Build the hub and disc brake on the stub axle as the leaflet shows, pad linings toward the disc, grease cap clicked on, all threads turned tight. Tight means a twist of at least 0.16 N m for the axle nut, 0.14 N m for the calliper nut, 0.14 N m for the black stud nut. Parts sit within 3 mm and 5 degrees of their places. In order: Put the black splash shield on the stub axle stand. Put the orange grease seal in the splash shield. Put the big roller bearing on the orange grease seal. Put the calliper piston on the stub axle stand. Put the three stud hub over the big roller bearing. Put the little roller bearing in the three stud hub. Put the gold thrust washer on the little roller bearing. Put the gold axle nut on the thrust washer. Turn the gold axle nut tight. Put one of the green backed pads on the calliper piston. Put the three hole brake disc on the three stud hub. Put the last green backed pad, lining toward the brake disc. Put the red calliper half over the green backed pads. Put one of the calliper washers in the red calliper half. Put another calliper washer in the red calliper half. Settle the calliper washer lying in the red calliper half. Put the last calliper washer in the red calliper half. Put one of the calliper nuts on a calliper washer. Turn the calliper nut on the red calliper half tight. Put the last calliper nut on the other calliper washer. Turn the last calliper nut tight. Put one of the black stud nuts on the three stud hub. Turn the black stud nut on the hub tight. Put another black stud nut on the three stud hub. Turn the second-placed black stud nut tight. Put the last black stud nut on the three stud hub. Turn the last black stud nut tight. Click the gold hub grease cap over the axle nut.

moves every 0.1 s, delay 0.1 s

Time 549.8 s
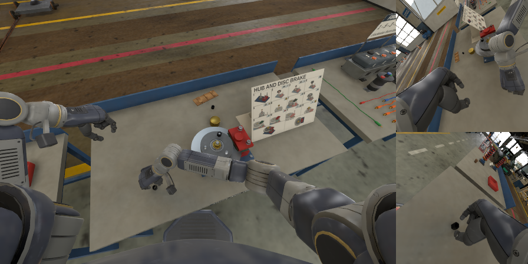C557 R450677292501600500405501468018t515524624i515570625m506544575r490540566l478539560e549619286 L422611319500600500429500429016t515475624i515431625m506457574r490460566l478461559e393609245 E500557

hold
hold
hold
hold
R502499499e501498503 L501499499
R503499499 L502499499
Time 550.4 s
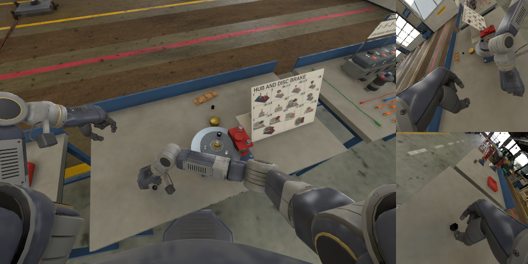C557 R449677293500600500405500468018t515524624i515570625m506544575r490540566l478539560e547619286 L422611319500600500429500429016t515475624i515431625m506457574r490460566l478461559e393609245 E500557

hold
L502499499
hold
hold
R501506499
R501513498
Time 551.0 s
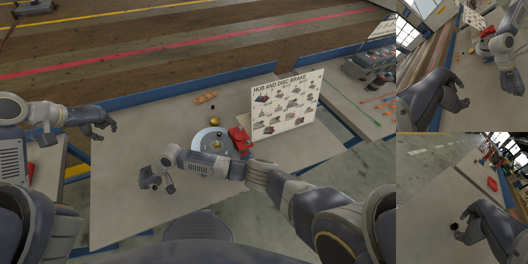C557 R449677293500600500405500468018t515524624i515570625m506544575r490540566l478539560e548619287 L422611319500600500429500429016t515475624i515431625m506457574r490460566l478461559e393609245 E500557

R501516498
R501515499
R501509499
hold
hold
